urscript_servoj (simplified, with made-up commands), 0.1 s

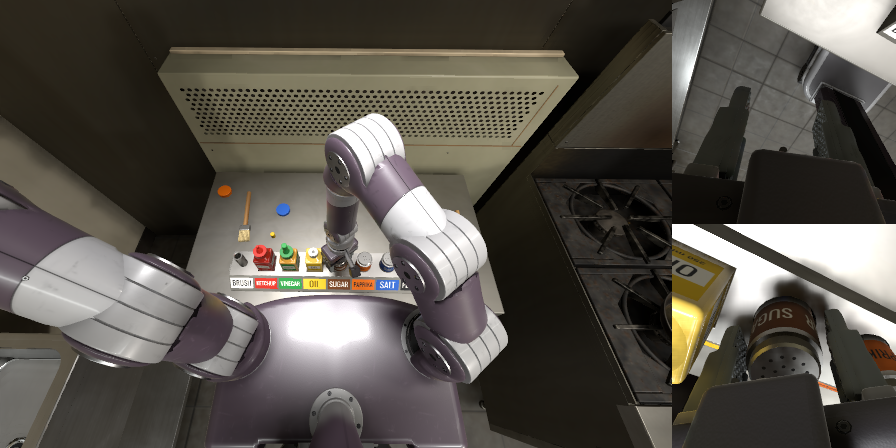R joints -36 40 20 117 -4 2 4, 309 -8 929, 1 0 -100, 59 -81 0, 59. L joints 68 6 28 119 0 28 -53, 169 456 1073, 0 -1 -100, 26 -97 1, 49. Torso joints 827. Base. Head 0 60. Camera 8 2 1686, 50 0 -87, 0 -100 0
right: servoj([-0.6291, 0.6951, 0.3515, 2.0505, -0.0717, 0.0308, 0.0723])
right: rq_move(94)
left: servoj([1.1835, 0.1028, 0.4837, 2.0755, -0.0017, 0.4873, -0.9193])
left: rq_move(121)
set_torso([0.827])
set_base([0.000, 0.000, 0.0000])
set_head([0.0011, 1.0499])

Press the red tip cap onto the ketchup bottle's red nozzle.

right: servoj([-0.6304, 0.6593, 0.3392, 2.0740, -0.0596, 0.0548, 0.0610])
